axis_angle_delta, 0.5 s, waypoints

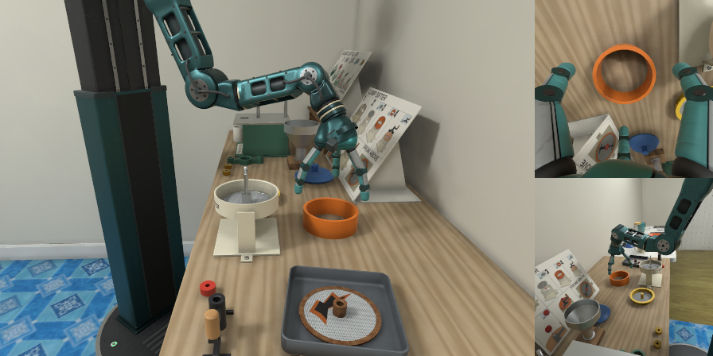R 521 109 107, 0 0 -100, -99 15 0, 148, tips 0 -83 152, 72 42 152, -72 42 152. Base. Camera 845 -573 412, -56 74 -36, 80 60 0

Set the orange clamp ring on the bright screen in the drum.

position: 0.0 -0.1 -6.4; thumb: 0.0 0.2 0.0; index: -0.1 -0.1 0.0; middle: 0.1 -0.1 0.0
base: 0.0 0.0 0.0
